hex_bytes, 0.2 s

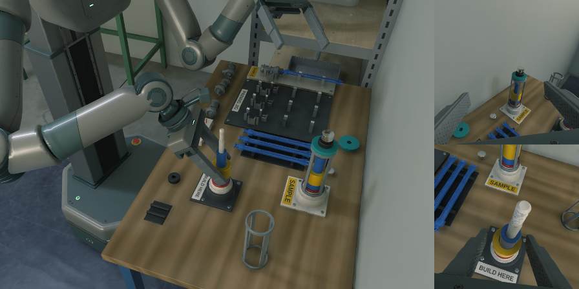R 17 692 612, 56 82 -8, -14 0 -99, 66. L 211 484 838, 31 35 -89, -89 -23 -40, 128. Camera 787, 0 71 71, 100 -1 0

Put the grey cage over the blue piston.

8278106FA8008008007C8800800800800800800000
